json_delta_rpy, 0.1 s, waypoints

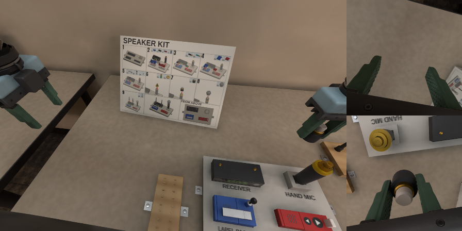R 456 -299 186, 1 0 -100, -9 100 0, 35. L 415 360 212, 0 0 -100, 100 0 0, 69. Base. Camera 207 10 483, 66 9 -75, 13 -99 0

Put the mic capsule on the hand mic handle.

{"right": {"position": {"x": -42.4, "y": -21.8, "z": 2.0}, "rotation": {"roll": 0.0, "pitch": 0.5, "yaw": 16.0}, "grip": 0.00}, "left": {"position": {"x": 0.1, "y": -0.4, "z": 0.2}, "rotation": {"roll": 0.2, "pitch": -0.3, "yaw": 0.1}}, "base": {"forward": 0.3, "left": -0.2, "turn_left": 0.0}}
